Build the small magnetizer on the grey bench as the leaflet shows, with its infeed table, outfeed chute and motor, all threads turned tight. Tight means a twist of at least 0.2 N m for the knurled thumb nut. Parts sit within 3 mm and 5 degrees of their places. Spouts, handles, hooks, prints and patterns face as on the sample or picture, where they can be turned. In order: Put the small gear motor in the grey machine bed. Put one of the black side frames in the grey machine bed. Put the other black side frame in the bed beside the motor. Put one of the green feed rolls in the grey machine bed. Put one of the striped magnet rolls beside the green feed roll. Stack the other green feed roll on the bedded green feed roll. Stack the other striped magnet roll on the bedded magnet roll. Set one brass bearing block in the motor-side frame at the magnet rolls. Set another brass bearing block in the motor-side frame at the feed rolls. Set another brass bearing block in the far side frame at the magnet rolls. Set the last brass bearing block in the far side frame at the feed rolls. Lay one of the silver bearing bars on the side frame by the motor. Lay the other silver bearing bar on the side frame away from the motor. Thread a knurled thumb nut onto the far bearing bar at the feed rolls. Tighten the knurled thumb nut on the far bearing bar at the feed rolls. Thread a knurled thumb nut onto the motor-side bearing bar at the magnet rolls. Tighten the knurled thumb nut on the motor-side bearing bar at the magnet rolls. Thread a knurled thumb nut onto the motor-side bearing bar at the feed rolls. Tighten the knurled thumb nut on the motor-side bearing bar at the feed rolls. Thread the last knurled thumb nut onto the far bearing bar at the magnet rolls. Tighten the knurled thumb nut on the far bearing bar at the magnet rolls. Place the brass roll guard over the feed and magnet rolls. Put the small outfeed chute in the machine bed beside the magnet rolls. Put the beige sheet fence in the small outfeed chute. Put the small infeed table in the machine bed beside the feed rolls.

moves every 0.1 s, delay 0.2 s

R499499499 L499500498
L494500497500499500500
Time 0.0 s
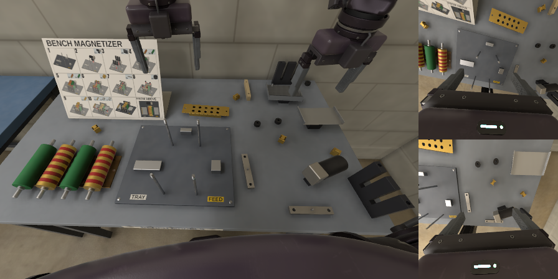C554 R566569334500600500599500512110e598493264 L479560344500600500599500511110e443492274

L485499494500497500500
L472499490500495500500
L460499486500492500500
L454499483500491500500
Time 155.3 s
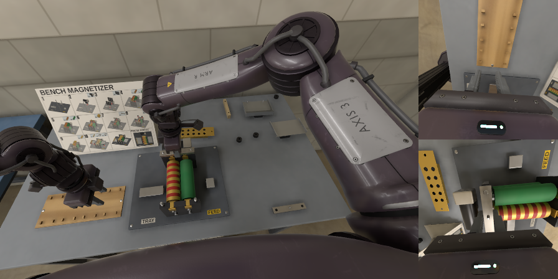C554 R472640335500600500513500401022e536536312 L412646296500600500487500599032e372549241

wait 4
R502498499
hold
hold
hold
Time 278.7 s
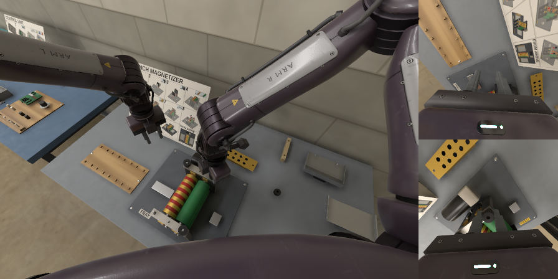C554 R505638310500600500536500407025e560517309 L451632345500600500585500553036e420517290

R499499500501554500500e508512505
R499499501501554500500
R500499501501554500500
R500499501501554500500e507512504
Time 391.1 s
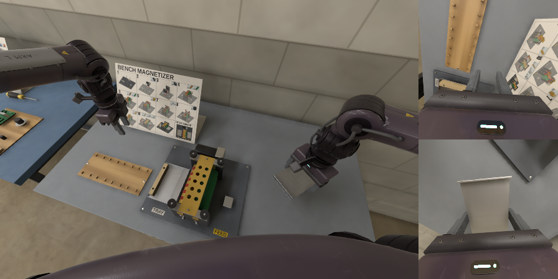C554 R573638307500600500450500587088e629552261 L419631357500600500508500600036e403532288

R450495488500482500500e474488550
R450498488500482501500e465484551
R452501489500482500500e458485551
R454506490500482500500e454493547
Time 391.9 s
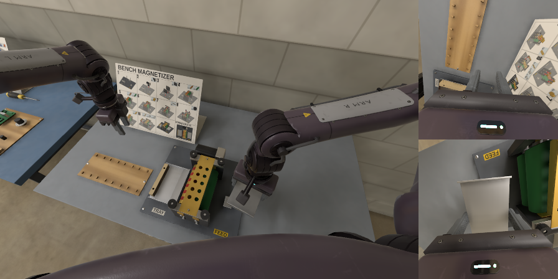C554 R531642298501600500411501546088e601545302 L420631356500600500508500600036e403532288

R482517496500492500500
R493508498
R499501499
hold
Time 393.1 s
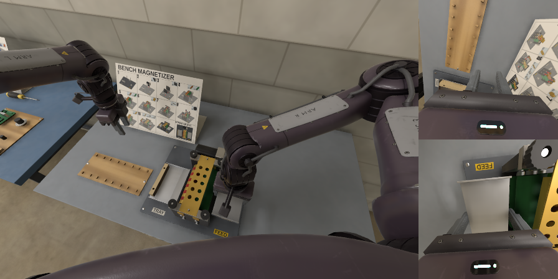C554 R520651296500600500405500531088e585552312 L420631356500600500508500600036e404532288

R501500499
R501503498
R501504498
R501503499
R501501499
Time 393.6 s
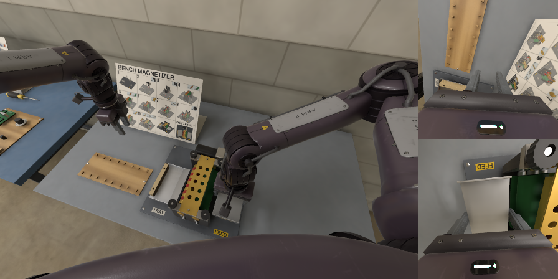C554 R520652296500600500405500531088e585552312 L420631356500600500508500600036e404532288

hold
hold
R500505499
R500511499e497503502
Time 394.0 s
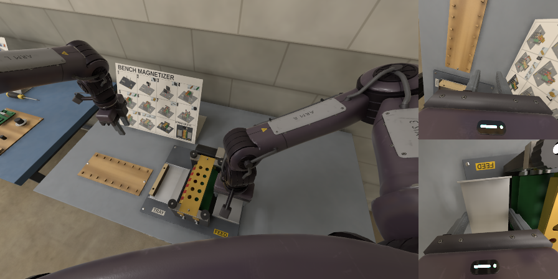C554 R520653296500600500405500531088e585553312 L420631356500600500508500600036e403532288

R501512498
R501508499
R502504499
hold
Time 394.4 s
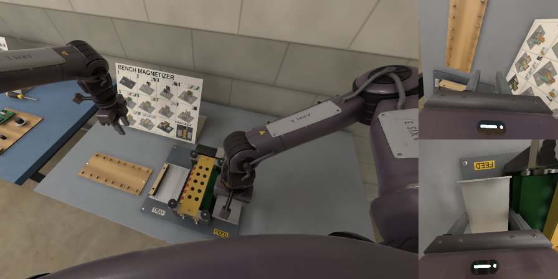C554 R520657296500600500405500531088e584555312 L420631356500600500508500600036e404532288

hold
hold
R501500498500500499510
R501500498500500499505
hold
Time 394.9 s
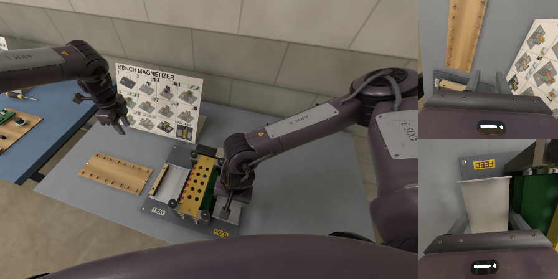C554 R520659296500600500405500531088e584556312 L420631356500600500508500600036e404532288

hold
hold
hold
R501494500
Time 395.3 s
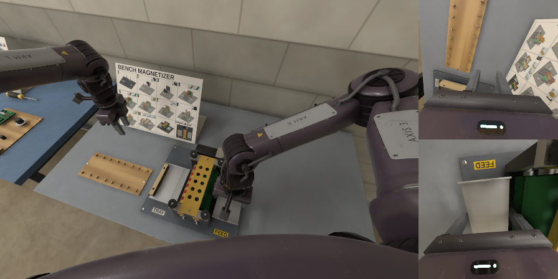C554 R520659296500600500405500531093e583556312 L420631356500600500508500600036e404532288

R501485500
R500474499500500500477
R500466499
R506464503
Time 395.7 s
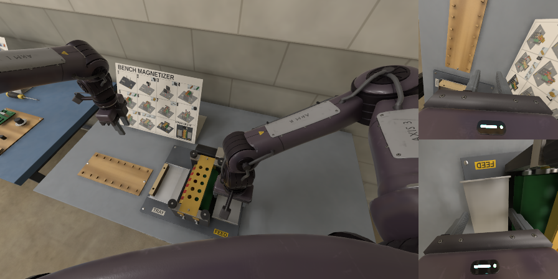C554 R520656296501600500405501531093e584554312 L420631356500600500508500600036e404532288

R516468510
R527477517
R536487524
R541497528e540495473
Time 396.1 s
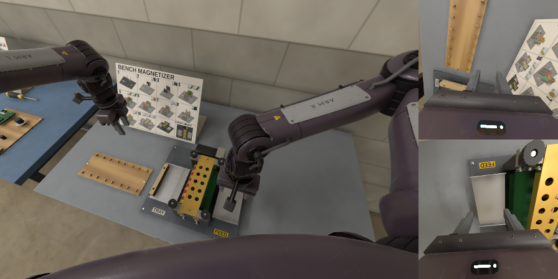C554 R523641299501600500405500531070e590545309 L420631356500600500508500600036e404532288

R542503530e533499474
R541507529500500500500e527504476
R540509528e522505479
R539510528
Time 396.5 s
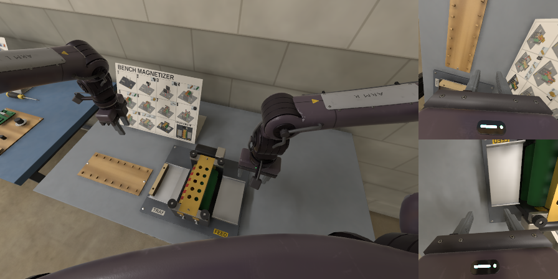C554 R540639311500600500405500531070e607543297 L419631356500600500508500600036e403532288

R539510528
R535509524
R526506518
R515503510
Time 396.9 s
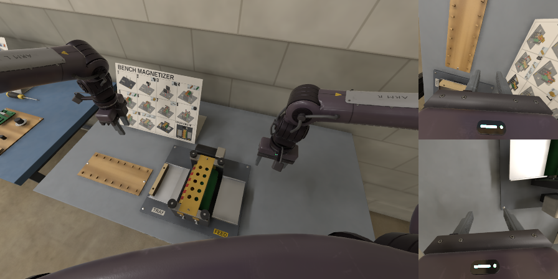C554 R557643323500600500405500531070e616546288 L420631356500600500508500600036e403532288

hold
R500499500
R499499499
hold
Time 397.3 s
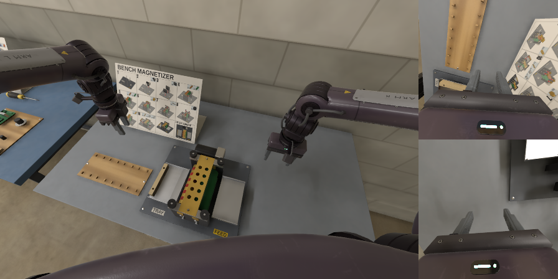C554 R565645329500600500405500531070e617547286 L419631356500600500508500600036e403532288

hold
hold
R499499499
R498499499
hold
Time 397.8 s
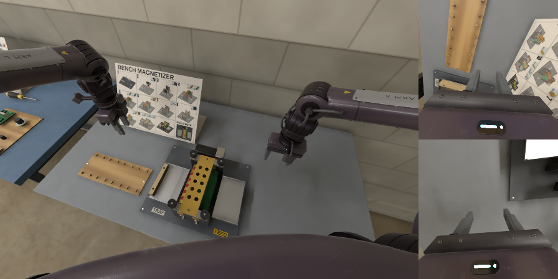C554 R565645329500600500405500531070e617547286 L419631356500600500508500600036e403532288

hold
hold
hold
hold
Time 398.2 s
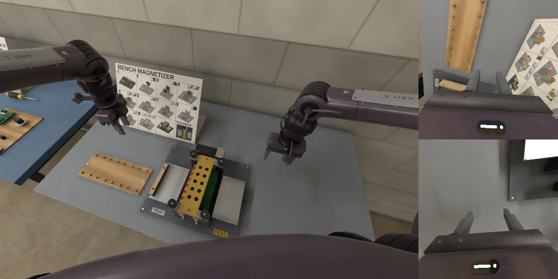C554 R565645329500600500405500531070e617547286 L419631356500600500508500600036e403532288

hold
hold
hold
hold
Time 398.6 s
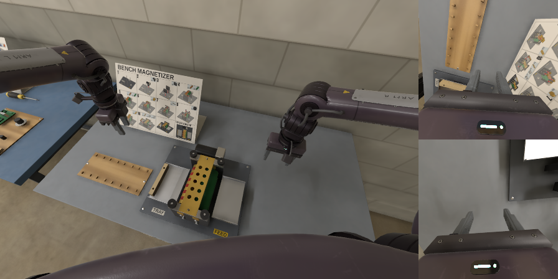C554 R565645329500600500405500531070e617547286 L419631356500600500508500600036e403532288

hold
hold
hold
hold
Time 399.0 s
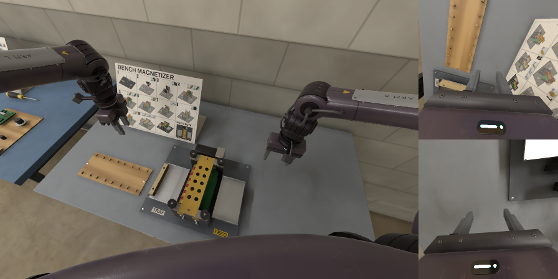C554 R565645329500600500405500531070e617547286 L419631356500600500508500600036e403532288

done
